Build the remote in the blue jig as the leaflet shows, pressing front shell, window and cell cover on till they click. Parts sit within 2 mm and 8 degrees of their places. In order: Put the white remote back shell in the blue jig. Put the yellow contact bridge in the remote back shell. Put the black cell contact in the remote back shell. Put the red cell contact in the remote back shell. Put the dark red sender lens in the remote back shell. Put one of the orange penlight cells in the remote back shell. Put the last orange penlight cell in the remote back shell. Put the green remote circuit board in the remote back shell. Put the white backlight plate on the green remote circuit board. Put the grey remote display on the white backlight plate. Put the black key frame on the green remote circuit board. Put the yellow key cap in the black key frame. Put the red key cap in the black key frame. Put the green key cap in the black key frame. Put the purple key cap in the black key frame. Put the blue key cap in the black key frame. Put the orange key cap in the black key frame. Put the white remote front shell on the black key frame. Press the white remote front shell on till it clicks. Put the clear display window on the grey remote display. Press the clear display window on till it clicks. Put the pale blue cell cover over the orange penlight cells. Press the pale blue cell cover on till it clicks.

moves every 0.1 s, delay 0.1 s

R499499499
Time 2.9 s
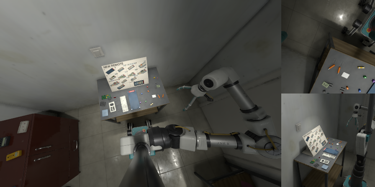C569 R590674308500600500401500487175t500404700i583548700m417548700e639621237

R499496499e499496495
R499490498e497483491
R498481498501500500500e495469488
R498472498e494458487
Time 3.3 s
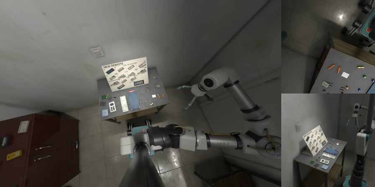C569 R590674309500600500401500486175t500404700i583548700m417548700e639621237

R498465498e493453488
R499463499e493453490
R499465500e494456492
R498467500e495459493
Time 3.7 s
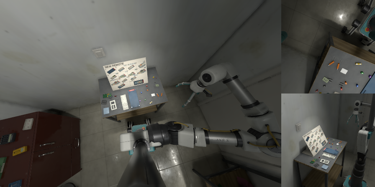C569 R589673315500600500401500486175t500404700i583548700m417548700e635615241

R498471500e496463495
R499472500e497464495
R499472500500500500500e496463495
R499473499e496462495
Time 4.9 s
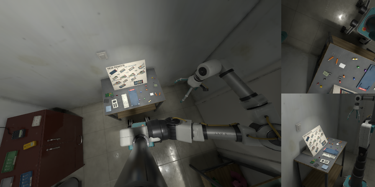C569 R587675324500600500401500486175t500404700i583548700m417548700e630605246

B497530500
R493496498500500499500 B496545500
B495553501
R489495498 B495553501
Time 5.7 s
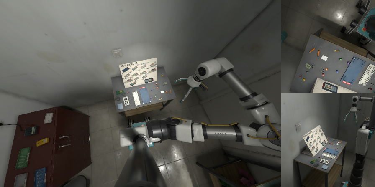C569 R590674325501600500401501486175t500404700i583548700m417548700e636604247

hold
hold
hold
hold
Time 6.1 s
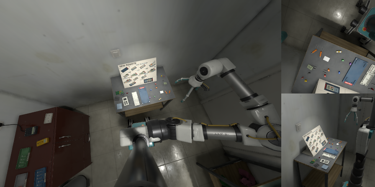C569 R589675325499600500401499487175t500404700i583548700m417548700e630606246

hold
hold
hold
hold
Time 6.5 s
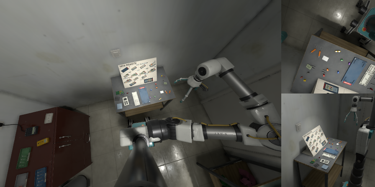C569 R587675324500600500401500486175t500404700i583548700m417548700e630604246

hold
R494498502501495500500 B500500500
R486496505502487500500
R471494511505475500500
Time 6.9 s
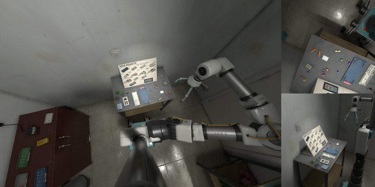C569 R587675325500600500401500484175t500404700i583548700m417548700e630604247

R459491517508463500500
R450490522510453499500
R444488524511448498500
R441488525511445497500
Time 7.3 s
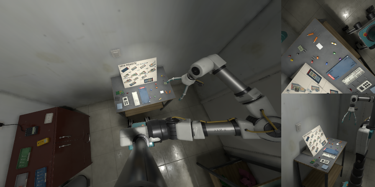C569 R574672331499600508416504446175t500404700i583548700m417548700e630605254

R440487525512445495500
R440487526513445494500
R440487526514445492500
R440488526514445491500
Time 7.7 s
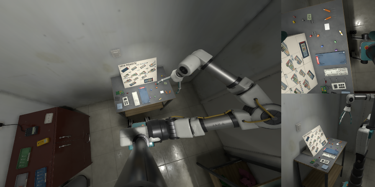C569 R556668340497598520462517409175t500404700i583548700m417548700e625598266

R440488526514445489500
R441488525514446487500
R441488525515446485500
R440489525515447484500
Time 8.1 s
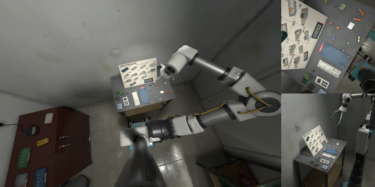C569 R537665350494595531523532408175t500404700i583548700m417548700e616589277

R441489525515448483500
R444490524515452483500e471491532
R449490521514456483500e477500535
R457491518512463485500e482503532
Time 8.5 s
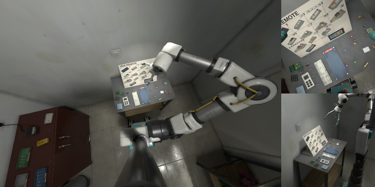C569 R519661359491590542573534441175t500404700i583548700m417548700e604583287

R465493514510470487500e487507529
R475495510508479490500e493508523
R483496506505486494500e497509517
R490497503503492497500e501507510
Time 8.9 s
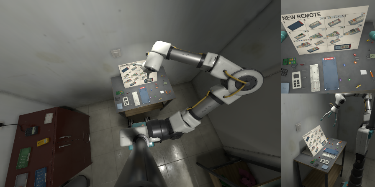C569 R509659364490587548592527472175t500404700i583548700m417548700e598583296

Re503505505
hold
hold
hold
hold
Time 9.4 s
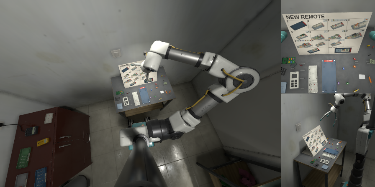C569 R507659365488586549594526477175t500404700i583548700m417548700e598585299

R499499498
R498498497
hold
hold
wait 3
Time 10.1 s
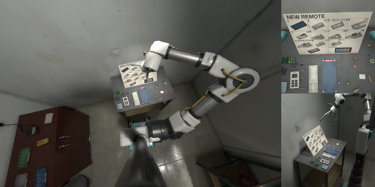C569 R507659365488586549594526477175t500404700i583548700m417548700e598584299

R500498499
R502497499501501500500
R506496501501502500500
R512494502501503500500
R517492503501504501500e514504488
R522489504502505501500e518504483
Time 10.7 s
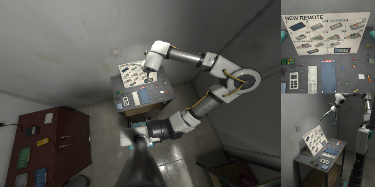C569 R509658366489586550593526476175t500404700i583548700m417548700e599585298

R527487504502506502500e520504479
R531486504502507502500e523505477
R535486505502507503500e526508475
R539485504503508504500e529510472
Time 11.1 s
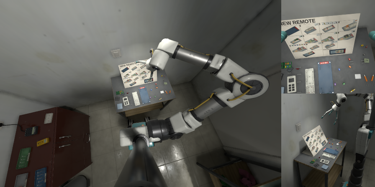C569 R517654367490585552591528470175t500404700i583548700m417548700e604585292

R543485503503509505500e531513470
R545485501503509506500e532516468
R546486499502509506500e533520467
R547488498502509507500e534524467
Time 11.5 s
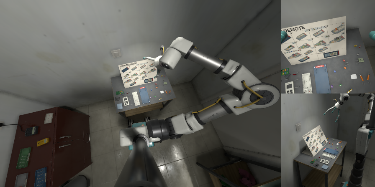C569 R533649369491582556586535462175t500404700i583548700m417548700e615590280

R547491496501509508500e534528467
R545493495501509510500e535533467
R543497493500508511500e534538469
R539500492500507512500e533543472
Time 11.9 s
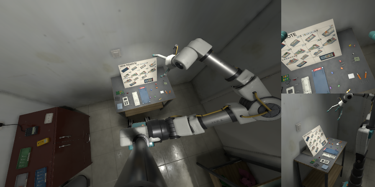C569 R546647369489581558579543456175t500404700i583548700m417548700e623596272

R535504492499506513500e532547475
R531509492498507515500e530551480
R526514492496508516500e528553484
R521519493494509517500e525555490
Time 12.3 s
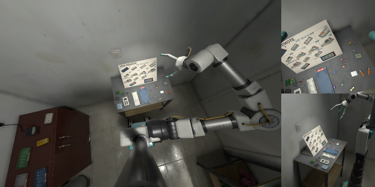C569 R558647367481579558568553450175t500404700i583548700m417548700e633609264

R516525494492511518500e521555495
R511530495489512519500e518556501
R506534495487514519500e514555506
R500536496484514519500e511553512
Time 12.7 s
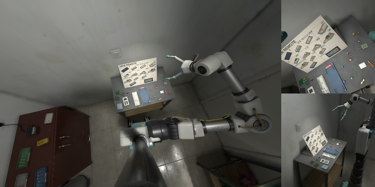C569 R564655365471578555550561439175t500404700i583548700m417548700e639626261

R493538497482515518500e508550517
R486538498481514517500e504544522
R478537497481512515500e501537525
R473535497480511513500
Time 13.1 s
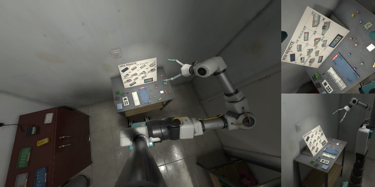C569 R563668363462580546526557422175t500404700i583548700m417548700e642643267

R469532495480510510500e496527530
R465530495480509508500
R463528494481507505500
R463526493482506503500e487518538
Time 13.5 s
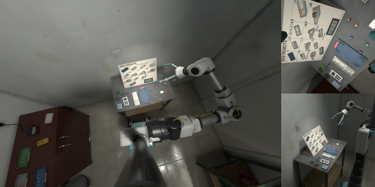C569 R553680361456584532509540409175t500404700i583548700m417548700e640654278

R464524492482506500500e489498532
R466521491484506498500e489485529
R468519490485506495500e489483528
R471518490486506493500e486486531
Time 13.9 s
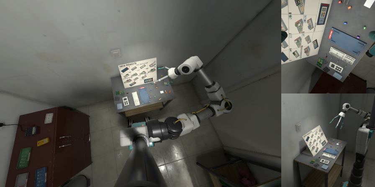C569 R542688358456588518502521402175t500404700i583548700m417548700e635657291

R475516490487506492500e484485531
R479514490489506490500e485483528
R484512491491506489500e485481525
R488510492492507488500
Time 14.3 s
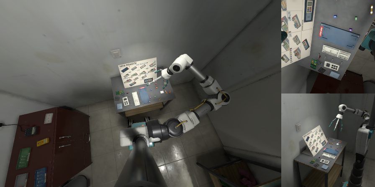C569 R535694354464593507496507400175t500404700i583548700m417548700e630652301

R491509493493507488500
R494508494495507488500
R497506495496507488500e488474512
R500505495497507488500e490468508
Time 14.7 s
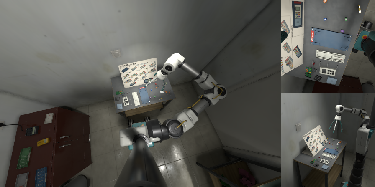C569 R532699352478598501488499401175t500404700i583548700m417548700e624647312

R502503496498507488500e491468506
R503502497498507489500e491476506
R504501498499506490500
R504500498499505492500e494485503
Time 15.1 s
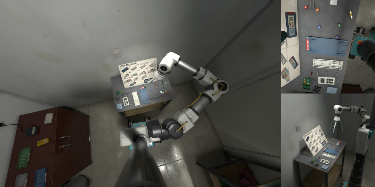C569 R534700351489599500481498402175t500404700i583548700m417548700e621638314

R504500498500504493500e495488502
R503499498500504494500e497490501
R502499498
R501499499500502497500
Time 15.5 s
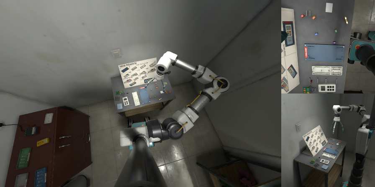C569 R536700351497600500476499403175t500404700i583548700m417548700e618633315

hold
hold
hold
R494505497t500503500i498499500m502499500
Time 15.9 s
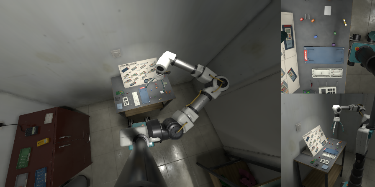C569 R537700351500600500474500403175t500404700i583548700m417548700e618632316

R486513495t500508500i493496500m507496500
R473528492t500512500i490494500m510494500
R462541489t500511500i490495500m510495500e478505523
R453551487t500511500i490495500m509495500e470509530
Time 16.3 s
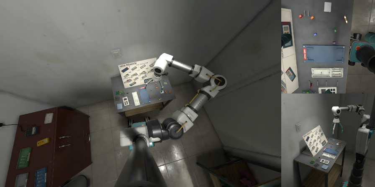C569 R532706350500600500474500403157t500415700i574542700m426542700e615633319

R448556486t500511500i491495500m509495500
R446558485t500511500i491494500m509494500
R445559484t500511500i491494500m509494500
R445560484t500511500i491494500m510494500
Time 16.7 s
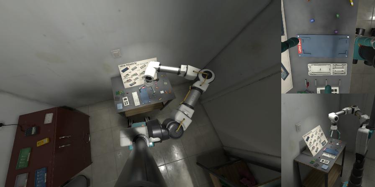C569 R516724346501600500474500403129t500430700i562536700m438536700e603636330

R446560484501499501500t500511500i490495500m510495500e448527532
R448557485t500511500i490495500m510495500
R452552486t500504500i495497500m505497500
R459544488t500521498i474485497m526484497
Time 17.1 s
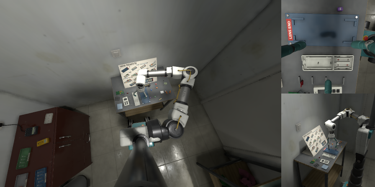C569 R500743341501600500475500403100t500445700i549529700m451529700e586644341

R466536490t500502500i497498500m503498500
R476525492t500497500
R484517494
R491509496
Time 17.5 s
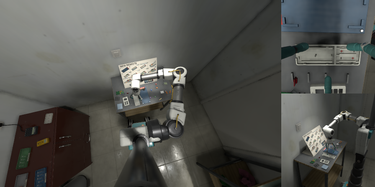C569 R490754339500600500475500403089t500448700i544525700m456525700e573652346

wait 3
R499499499
hold
R500500499
R503504499
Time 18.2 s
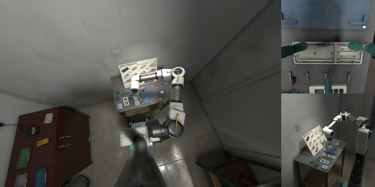C569 R488756338500600500475500403092t500447699i545526700m455526700e571654346

R506509499
R506516499
R505520499e502509499
R502520499
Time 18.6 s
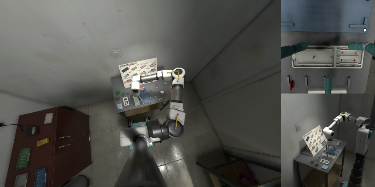C569 R490760338500600500475500403092t500447699i545526700m455526700e572655346

R500517499
R499513499
R499509499
R500505499
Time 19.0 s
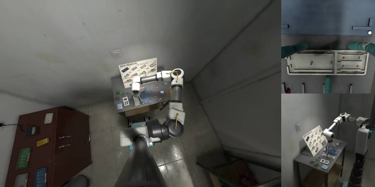C569 R490765338500600500475500403092t500447699i545526700m455526700e572658346

hold
hold
Rt500506500i494497500m512494500
Ri490494500m517491499
Ri487492499m516491499
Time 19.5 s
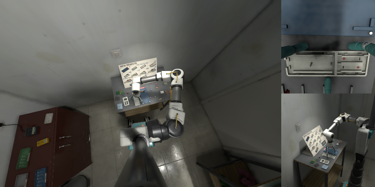C569 R490766338500600500475500403084t500451699i543525699m459523700e572659346

Ri487492499
Rt500503500i488495499
Rt500504500i490500500
Rt500505500i493504500
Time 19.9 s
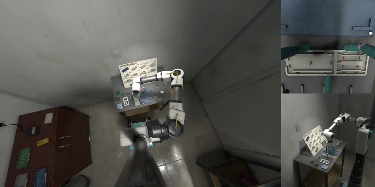C569 R490766338500600500475500403076t500454700i538521699m462522700e572659346

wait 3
R499495499
R499488499
R502480500
R508475503
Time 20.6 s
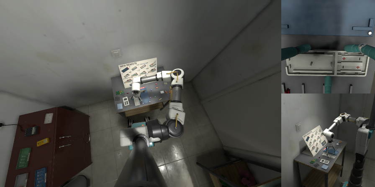C569 R490764338500600500475500403077t500454700i537522700m461522700e572658346

R525479509500501500500
R540485515
R551492518e551490481
R552496519500501499500
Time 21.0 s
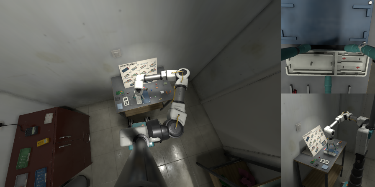C569 R499758342500600500474500403077t500454700i537522700m461522700e580654344

R545500517500501499500
R535502513
R523505508
R512506504
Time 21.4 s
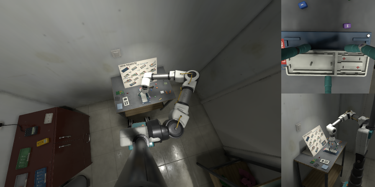C569 R513758347500600500474500404077t500454700i537522700m461522700e593652338

R504505501
hold
R499501499
hold
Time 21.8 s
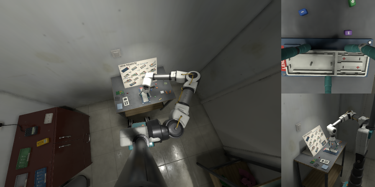C569 R515760348500600500474500404077t500454700i537522700m461522700e595653337

hold
hold
R500501499500500501500
R501502499500499501500
R501504499
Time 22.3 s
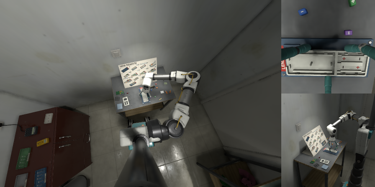C569 R515760348500600500474500404077t500454700i537522700m461522700e595653337

R500505499
R499505499
R499504499
R499503499
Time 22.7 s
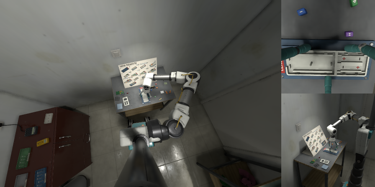C569 R515762348499600500475500403077t500454700i537522700m461522700e596654336

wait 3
Rt500499500i503501500m508495499
Ri501500500m503498500
R500497499m499500500
R500495499i500501500m499501500
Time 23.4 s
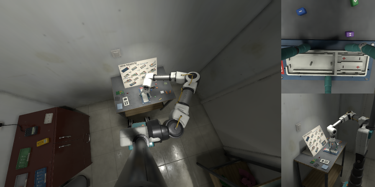C569 R515763348499600500474500403078t500453700i539522700m461522700e596655336

R500492499t500498500i501502500m498501500
R499488499t500497500i502502500m498501500
R499480499t500496500i503502500m497502500
R499475499t500499500i504502500
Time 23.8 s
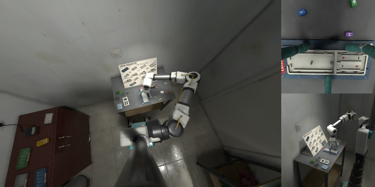C569 R515761348499600500474500403082t500451700i540523700m459523700e596654336

R499479498
R499487498
R499494499
Rm500500499
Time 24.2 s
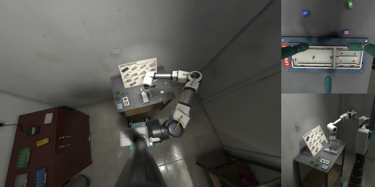C569 R515755348499600500474500403088t500450700i543525700m456525700e597651336

hold
hold
R499497499
R499495499
R499494499
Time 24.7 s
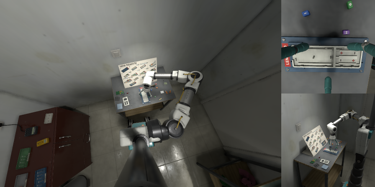C569 R515754348499600500474500403088t500450700i543525700m457525699e597651335

hold
hold
hold
hold
